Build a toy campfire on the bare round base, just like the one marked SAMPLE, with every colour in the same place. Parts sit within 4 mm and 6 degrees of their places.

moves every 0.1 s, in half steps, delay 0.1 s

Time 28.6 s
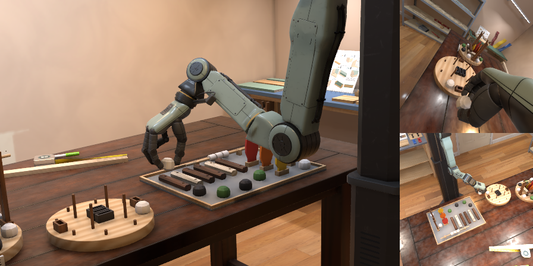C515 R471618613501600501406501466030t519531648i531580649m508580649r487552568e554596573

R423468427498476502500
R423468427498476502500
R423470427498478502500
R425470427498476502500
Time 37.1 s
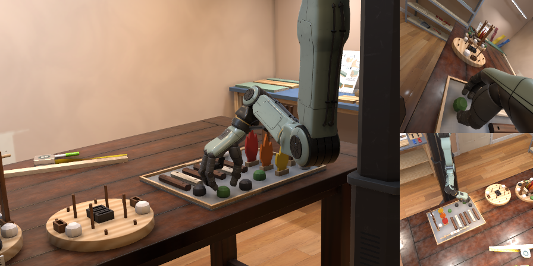C515 R512644633500600500405500470041t519526648i531586650m509586650r487549579e566598567

R500520500
R502506500
hold
hold
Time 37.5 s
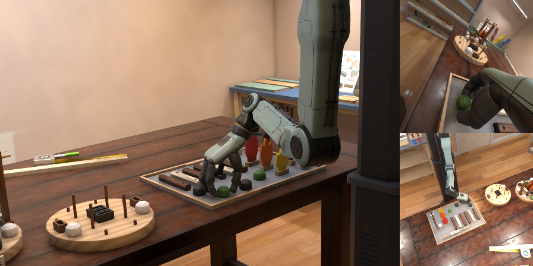C515 R512648633500600500405500470041t519526648i531586650m509586650r487549579e566598567

Rt500501500m500499500
Rt500504500i500496500m500495500
hold
Rt500504500i500496500m500495500
Rt500499500i499501500m499500500
Rt500506499i499498500m499497499r500500499
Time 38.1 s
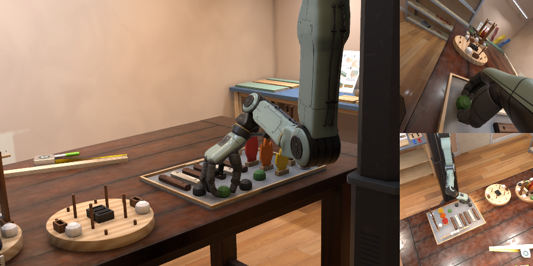C515 R512648633500600500405500470035t519529648i531583650m509582650r487549579e566598566

Rt501513497i499495499m500495498r500500496
Rt501517496i499492498m500492497
R500498500r500500496
R500488500t501516496i499491498m500492497r500500497
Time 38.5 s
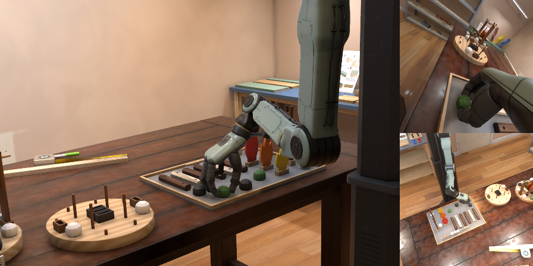C515 R512648633500600500405500470032t520531648i530582650m508581649r487549576e566598566

R496474498m500492498r500500497
R482450495r500501497
R463434492500502500500r500501497
R435442486500504500500
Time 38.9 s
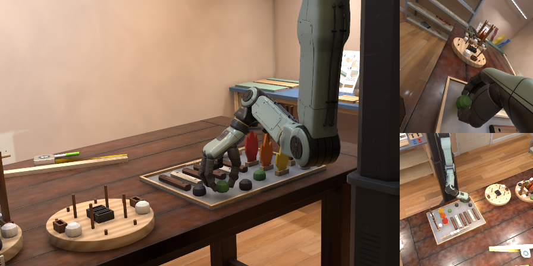C515 R510641633500600500405500470031t520531648i531582649m508581649r487549572e566598567

R410462480498506500500i499492498r500501497
R398482477498506500500
R394492477500506502500
R396498475r500501499
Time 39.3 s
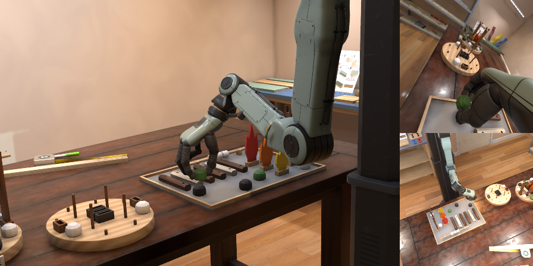C515 R492632629501600500404501474031t520531648i531581649m508580649r487550568e562597571

R396502475500504504500
R396502475500504502500
R396502475500504502500
R394502477500506504500
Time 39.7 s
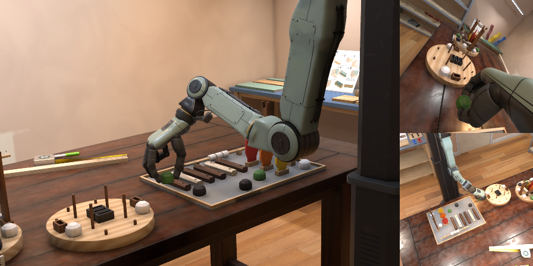C515 R469632624501600500403501476031t520531648i531581649m508580649r487551567e553596576

R394502477
R396500477500504502500
R396502477500504502500
R396504477500506502500
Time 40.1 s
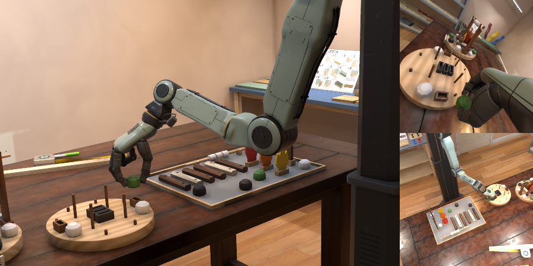C515 R445632619501600500402501480031t520531648i531581649m508580649r487551567e541592580

R400508477500506502500
R423516481500504504500
R451522489
R478516496
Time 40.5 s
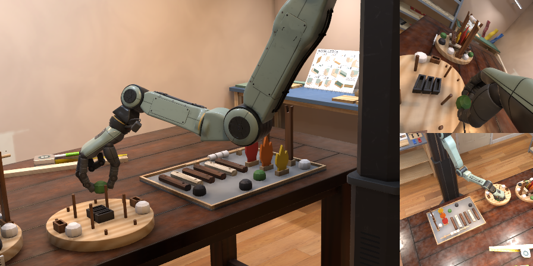C515 R424634614501600499401501483031t520531648i531581649m508580649r487551567e527586583

hold
R502502502
hold
hold
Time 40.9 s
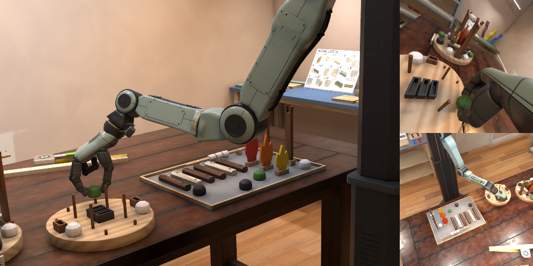C515 R421636614500600500401500483031t520531648i531581649m508580649r487551567e525586583

hold
hold
R502502502502494500500
R502506502502488500500
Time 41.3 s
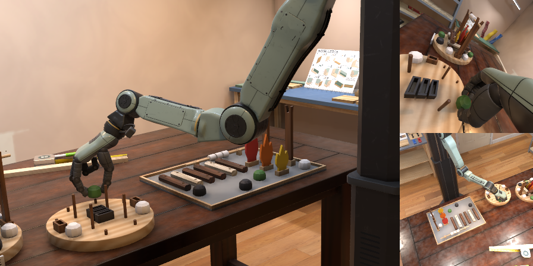C515 R421636614500600500401500483031t520531648i531581649m508580649r487551567e525586583

R500510502500490500500
R500514502500494500500
R500516500
R500514500
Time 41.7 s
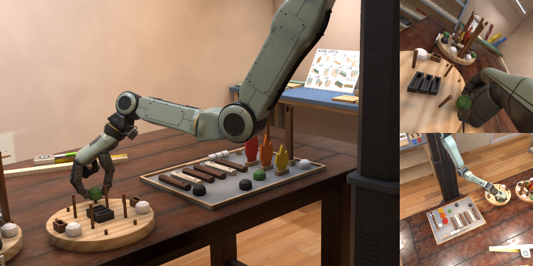C515 R421639614500600501403500477031t520531648i531581649m508580649r487551567e525585584

R500508500
hold
hold
R500506500
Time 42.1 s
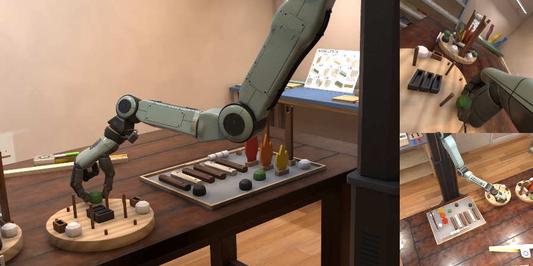C515 R421641614500600500403500476031t520531648i531581649m508580649r487551567e525585584

R500512500t500516496
hold
hold
Rt500512497i499494499m500495498
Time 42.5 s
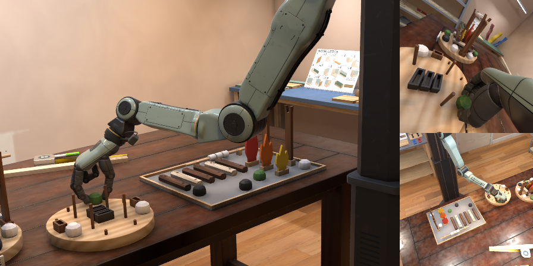C515 R421642614500600501403500476031t519531648i531581649m508581649r487551567e525585584

Rt500504499i500498499m500498499
Rt500499500i500501500m500501500
hold
Rt500499500i500501500
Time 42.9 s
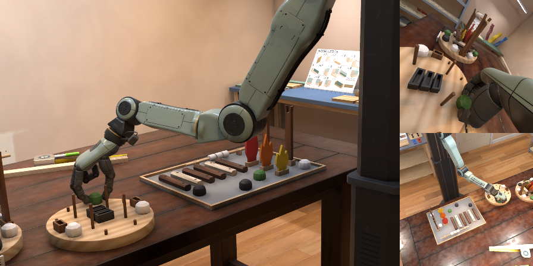C515 R421642614500600501403500476034t519529648i531583649m508582649r487551567e525585584

Ri500501500m500501500
Rt500498500i500502500m500502500
Rm500502500
R500498500r500500501
R500488500m500502500r500498506
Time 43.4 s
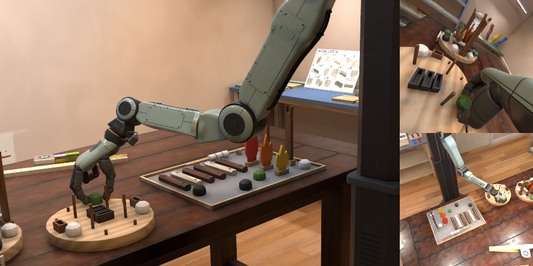C515 R421642614500600501403500476038t519527648i531585650m508584650r487551567e525585584

R500476500i500501500m500502500r500499506
R500468500r500499507
R500468500t500499500r500499506
R500482500r500499505
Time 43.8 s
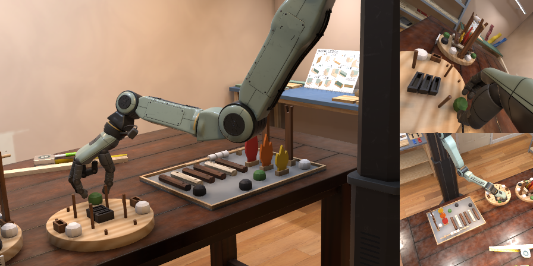C515 R421637614500600501403500476040t519527648i531586650m508586650r487550575e525585584

R500494500r500499503
hold
hold
R509480509500496498500i500499500m500499500
R520460525500492498500t500503500i500496500m500496500
